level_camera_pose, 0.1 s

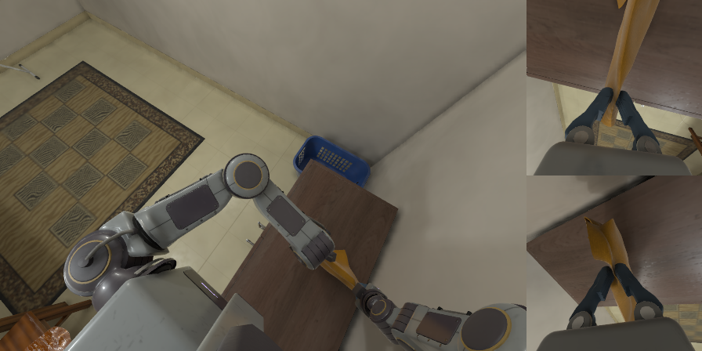R 300 671 -119, 13 98 15, -64 20 -74, 3. L 126 671 32, 13 98 15, -64 20 -74, 4. Base. Head 37 69. Camera 846, 0 93 36, 100 0 0
R575668220513598515436520426003 L531668258513598515436520426004 B500500500 E500500

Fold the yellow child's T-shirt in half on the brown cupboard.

R575668220513598515436520426005 L531668258513598515436520426000 B492526441
